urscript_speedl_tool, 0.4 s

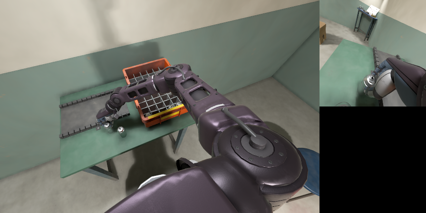R -265 598 290, -1 97 -24, -100 0 3, 17, tips 12 19 104, 12 59 105, 6 36 60, -8 34 53, -18 33 49. Base. Head -33 56. Camera 663, 0 83 56, 100 0 0

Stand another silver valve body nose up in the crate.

speedl(in_tool([0.018, 0.002, -0.076, 0.00, 0.00, 0.00]), a=5)
rq_move(250)
set_thumb([0.001, 0.004, -0.002])
set_index([0.001, -0.004, -0.001])
set_middle([0.000, 0.000, -0.008])
set_ring([0.000, 0.000, -0.004])
set_little([0.002, 0.000, -0.005])
set_base([0.000, 0.000, 0.000])
set_head([0.00, 0.00])
